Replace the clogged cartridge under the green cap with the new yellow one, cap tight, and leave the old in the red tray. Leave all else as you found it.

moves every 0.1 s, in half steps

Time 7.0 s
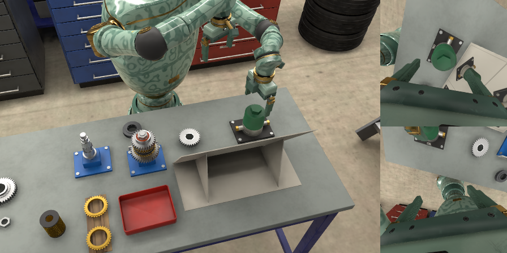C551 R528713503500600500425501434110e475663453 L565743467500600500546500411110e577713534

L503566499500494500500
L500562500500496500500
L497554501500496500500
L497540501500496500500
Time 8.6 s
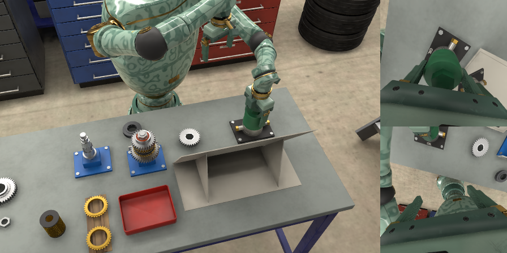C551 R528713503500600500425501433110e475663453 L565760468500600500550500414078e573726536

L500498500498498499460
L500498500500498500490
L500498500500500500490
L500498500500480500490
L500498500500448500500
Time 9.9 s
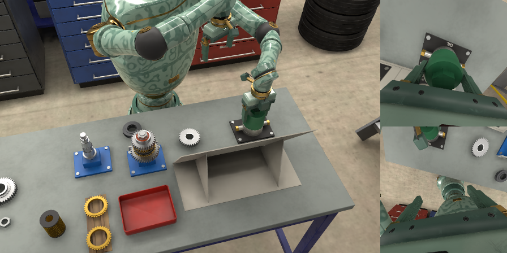C551 R528713503500600500425501433110e475663453 L565760468500600499593501538078e579716538

L502496501503398499500e504478498
L502496501503398499500
L502494501503398499500
L502494501503398499500
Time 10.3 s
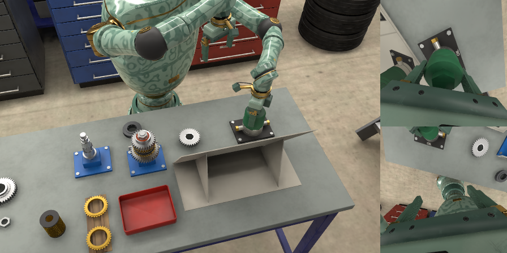C551 R528713503500600500425501434110e475663453 L565760468500600499530501595078e580712538

L502494501504398501500
L502494501504398501500
L502494501503398502500
L502494501503398502500
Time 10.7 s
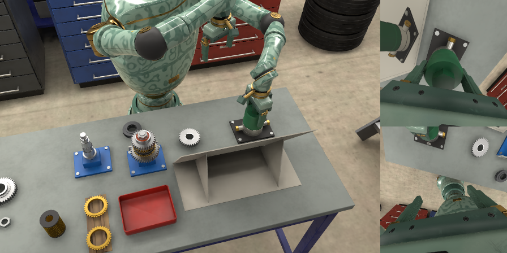C551 R528713503500600500425501434110e475663453 L565760467501600499454501589078e581706538

L502494501503398502500
L502492501503398502500
L502492501503398502500
L502492501502398501500
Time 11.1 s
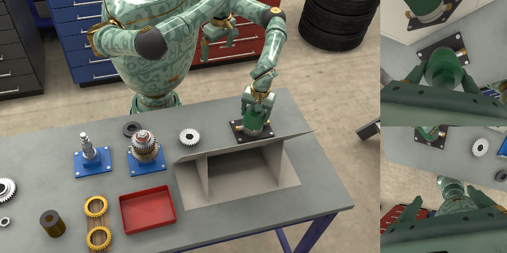C551 R528713503500600500425501434110e475663453 L565759467501600499405501531078e581700538

L502492501502398501500
L502492501501398503500
L502492501501398503500
L502490501501398503500
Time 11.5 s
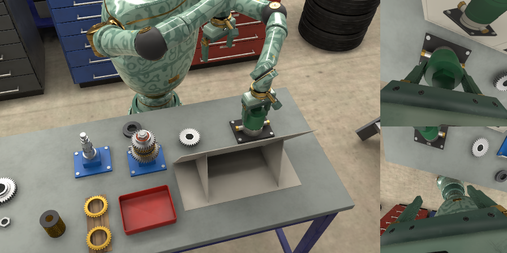C551 R528713503500600500425501434110e475663453 L565759467501600500411501455078e580694537

L502490501499398502500
L502490501500398500500
L502490501500398500500
L503490502500398500500
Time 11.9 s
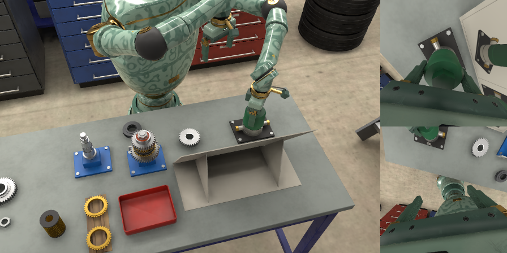C551 R528713503500600500425501434110e475663453 L565759467500600500460500408078e579688536

L504490501500398500500
L504488501500398500500
L504488501500406500500
L504488501501420498500
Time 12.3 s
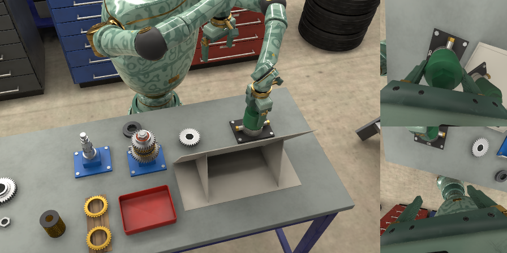C551 R528713503500600500425501434110e475663453 L565759467500600500543500409078e577683535

L504488501501446498500
L504488501501476498500
hold
hold
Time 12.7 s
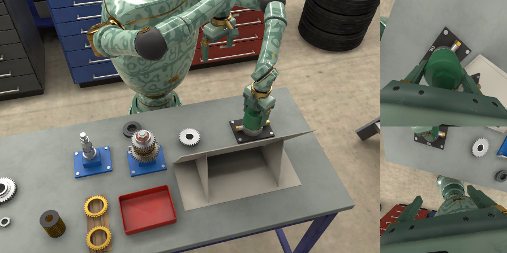C551 R528713503500600500425501433110e475663453 L565759467499600500564500423078e576681535

L504488501501500498518
hold
hold
hold
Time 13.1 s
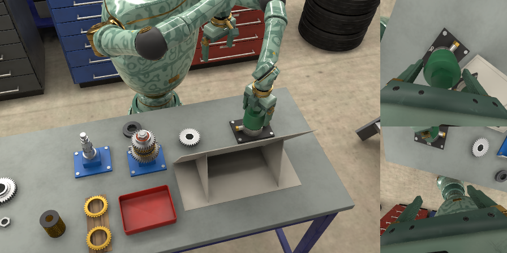C551 R528713503500600500425501433110e475663453 L565758468500600500564500423096e576680535

L499500502500508500500
L499500502500540500500
L497500501500576500500
L499500502500600500500
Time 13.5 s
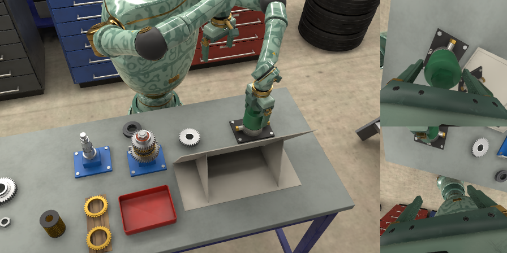C551 R528713503500600500425501433110e475663453 L565758468500600500546500411096e577683536

L499500502500610500500
L499500502500614500500
L497500501502614501500
L498500499501614503500
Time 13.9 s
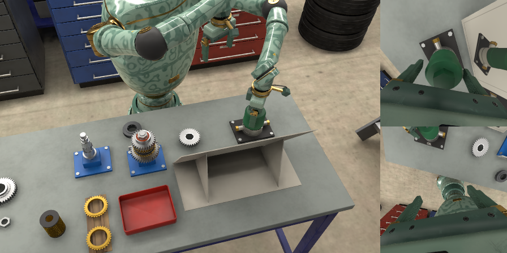C551 R528713503500600500425501433110e475663453 L565758468500600500465500406096e580690537

L500500500499614502500e507526504
L499500502498614499500
L497500501500616500500
L498500499500616500500
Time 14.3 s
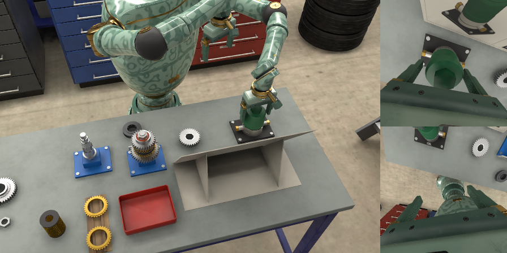C551 R528713503500600500425501434110e475663453 L565758468500600500406500467096e581696537

L498502499500614500500
L499502502500614500500
L499500502500614500500
L499500502500614500500
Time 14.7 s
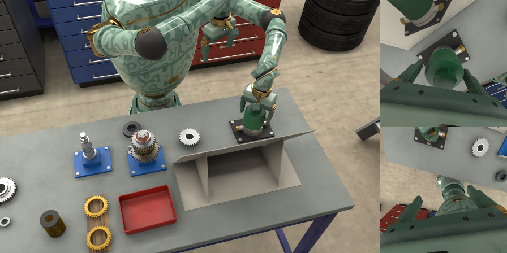C551 R528713503500600500425501434110e475663453 L565759468500600500421500561096e581703538

L497500501499614502500
L498500499499614502500
L500500500500614500500
L499500502498614499500
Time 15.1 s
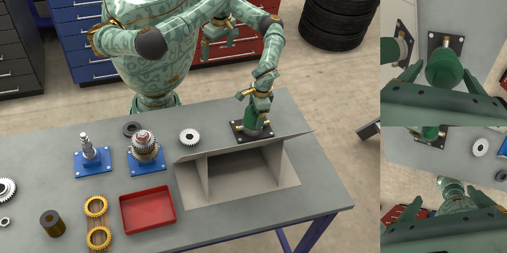C551 R528713503500600500425501433110e475663453 L565759467500600500496500600096e580709537

L499500502498614499500
L500500500500614500500
L498500499500614500500
L497500501499616502500
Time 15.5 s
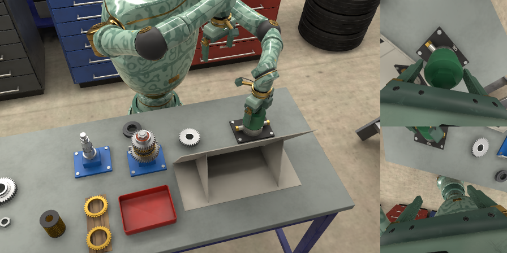C551 R528713503500600500425501434110e475663453 L565759467500600500574500567096e578715537

L499500502499616502500
L500500500498614499500
L500500500498614499500
L499500502500614500500
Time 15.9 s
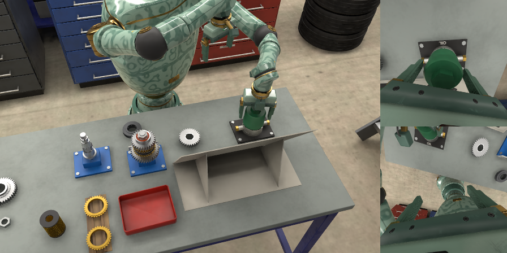C551 R528713503500600500425501433110e475663453 L565759467500600500599500485096e576721537

L497500501500612500500
L498500499500598500500
L500500500500576500500
L499500502500542500500
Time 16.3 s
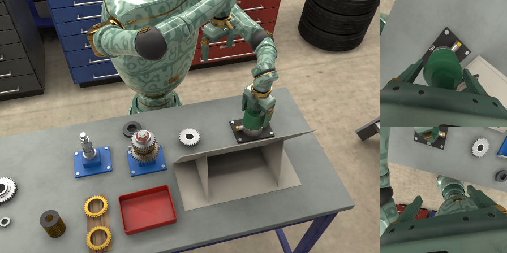C551 R528713503500600500425501434110e475663453 L565759467500600500568500426096e574725536

L499498502500514500500
hold
hold
L500498500500500500460
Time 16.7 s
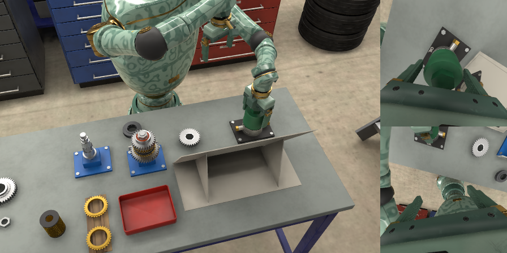C551 R528713503500600500425501433110e475663453 L565759468500600500558500419096e574725536

L500498500500500500460
L500500500500498500460
L500500500500498500490
L500500500498494499490
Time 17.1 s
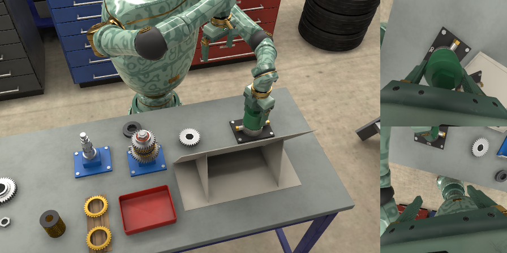C551 R528713503500600500425501433110e475663453 L565759468500600500559500419077e574725536

L500498500500464500490
L500498500500430500500e508490503
L500498500500408500500
L500498500501396498500
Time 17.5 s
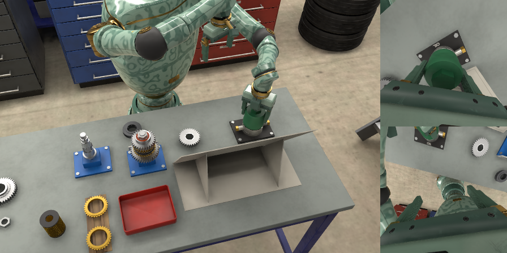C551 R528713503500600500425501433110e475663453 L565759468500600500593500463077e575723536

L500498500501394498500
L500498500501394498500
L500496500501392498500
L500496500503394499500
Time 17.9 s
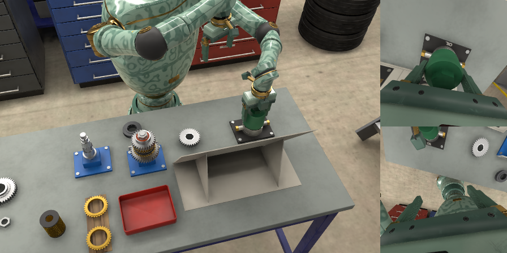C551 R528713503500600500425501433110e475663453 L565759468500600499591501542077e578717537

L500496500503394499500e506478499
L500496500503394499500
L500496500503394499500
L500496500503392499500
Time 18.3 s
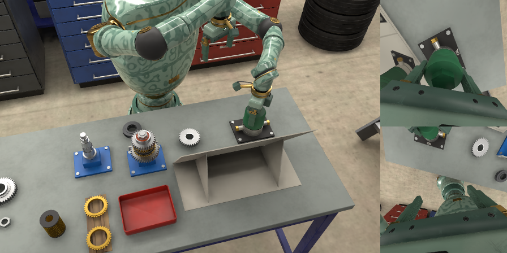C551 R528713503500600500425501434110e475663453 L565759468500600499531501595077e580712538

L500494500503392499500
L500494500503394499500
L500494500504394501500
L500494500504394501500
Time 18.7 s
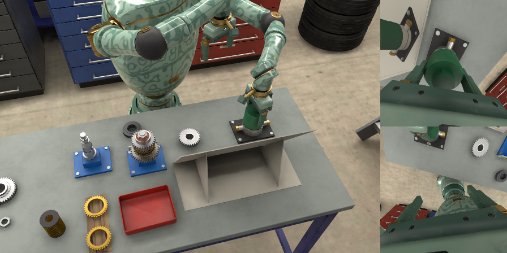C551 R528713503500600500425501434110e475663453 L565759467500600499452501588077e581706538

L500494500503394502500
L500494500503392502500
L500494500503392502500
L500492500503394502500
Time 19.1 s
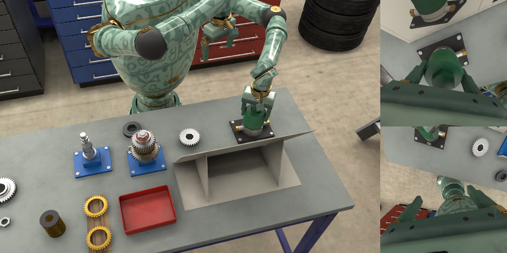C551 R528713503500600500425501434110e475663453 L565759467501600499403501525077e581700538

L500492500503394502500
L500492500502392501500
L500492500502392501500
L500492500501394503500
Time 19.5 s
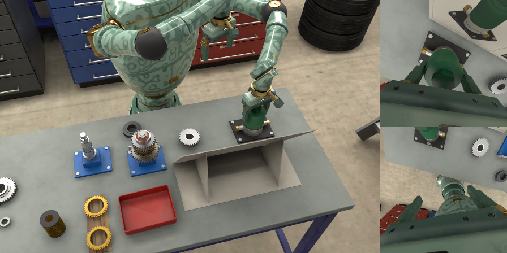C551 R528713503500600500425501434110e475663453 L565759467501600500411501455077e580693537

L500492500501394503500
L502490501499394502500
L502490501500394500500
L502490501500394500500
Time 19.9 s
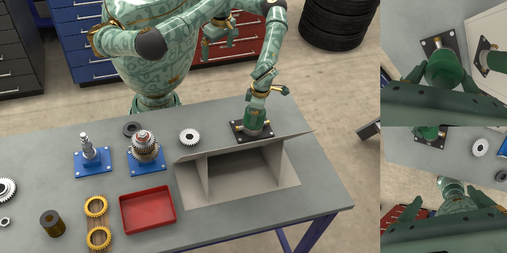C551 R528713503500600500425501434110e475663453 L565758467500600500481500402077e579687536

L502490501500392500500
L502490501500396500500
L502490501500410500500
L502488501500428500500
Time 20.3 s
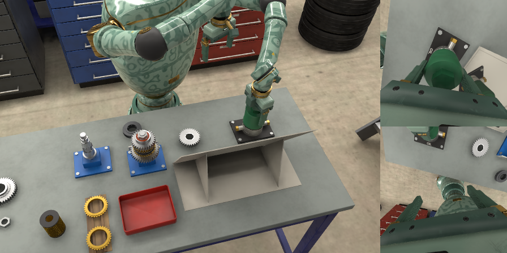C551 R528713503500600500425501434110e475663453 L565758467500600500552500415077e576681535

L502490501500458500500
hold
hold
L502490501500500500519
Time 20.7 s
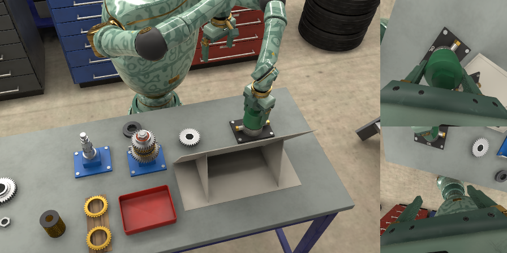C551 R528713503500600500425501433110e475663453 L565758467500600500562500422077e576680535

hold
L502490501500502500500
hold
L499500502500508500500
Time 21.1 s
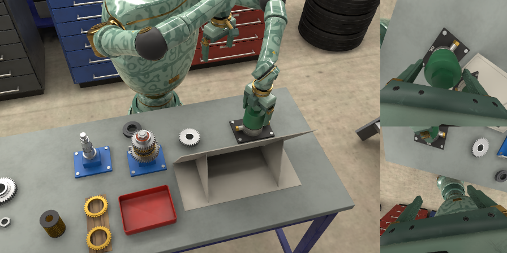C551 R528713503500600500425501433110e475663453 L565757468500600500562500421096e576679535

L499500502500540500500
L499500502500576500500
L497500501500598500500
L498500499500610500500
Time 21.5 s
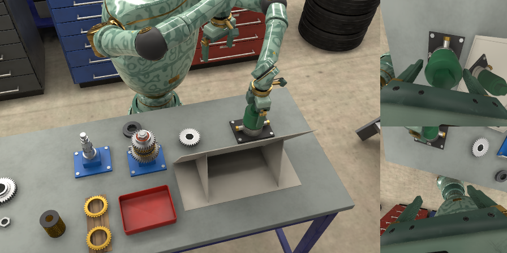C551 R528713503500600500425501433110e475663453 L565757468500600500506500400096e578684536

L500500500500614500500
L499500502500614500500
L497500501500614500500
L499500502499614502500
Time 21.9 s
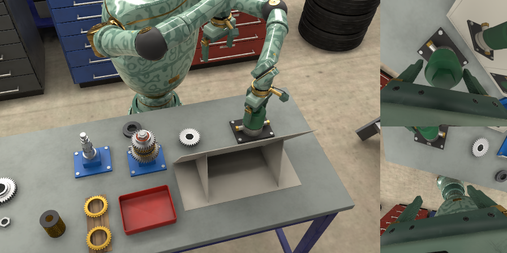C551 R528713503500600500425501434110e475663453 L565757467500600500427500432096e580691537

L500500500500614500500
L500500500500614500500e501524498
L497500501500614500500
L497500501500614500500
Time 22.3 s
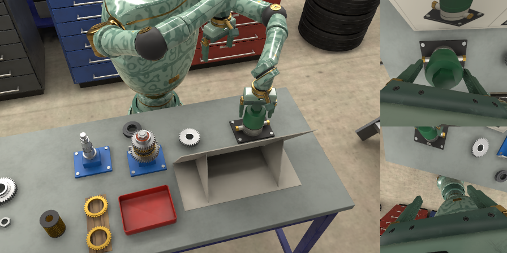C551 R528713503500600500425501434110e475663453 L565758468500600500401500512096e581697538

L499502502500614500500
L500500500500614500500
L500500500500614500500
L497500501500614500500
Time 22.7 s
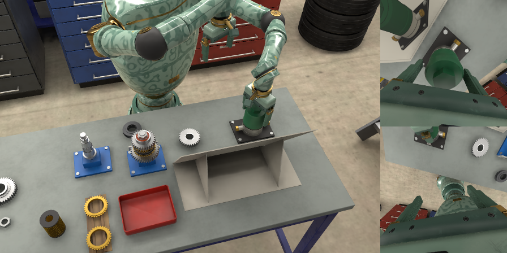C551 R528713503500600500425501434110e475663453 L565758468500600500446500584096e581704538

L497500501499612502500
L500500500499614502500
L500500500500614500500
L499500502498614499500
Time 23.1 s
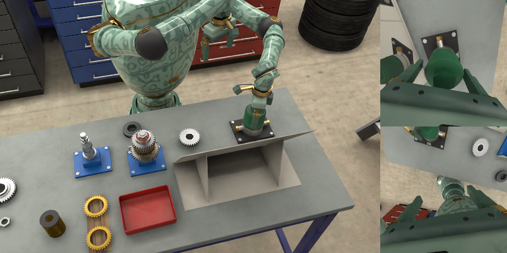C551 R528713503500600500425501434110e475663453 L565758467500600500529500596096e580710537

L499500502498614499500
L500500500500614500500
L498500499500614500500
L497500501499614502500
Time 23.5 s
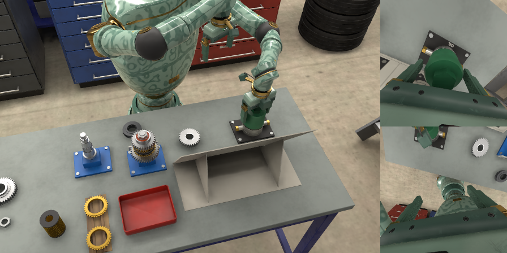C551 R528713503500600500425501434110e475663453 L565758467500600500588500548096e578716537

L499500502499614502500
L500500500498614499500
L500500500498614499500
L499500502500610500500
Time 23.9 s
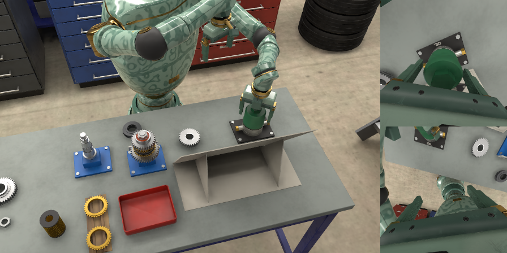C551 R528713503500600500425501434110e475663453 L565758468500600500589500454096e576722536

L499500502500596500500
L500500500500576500500
L498500499500544500500
hold
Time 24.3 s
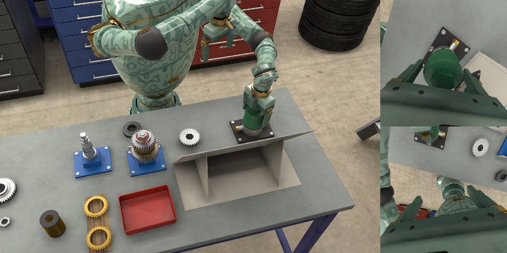C551 R528713503500600500425501434110e475663453 L565759467500600500558500419096e574725536

hold
L499498502500500500500
L499498502500500500460
L500498500500500500460
L500500500500500500460
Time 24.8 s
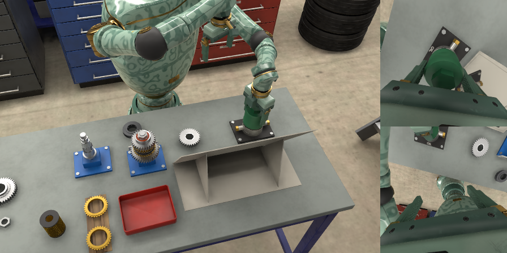C551 R528713503500600500425501433110e475663453 L565758468500600500558500419078e574725536

L502500501500500500490
L502500501500494500490
L502498501500462500490e502498501
L500498500500428500500
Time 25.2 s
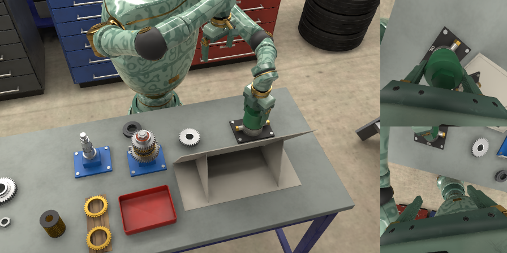C551 R528713503500600500425501434110e475663453 L565758468500600500568500426078e574725536

L500498500501408498500
L502498501501398498500
L502498501501394498500
L502498501501392498500
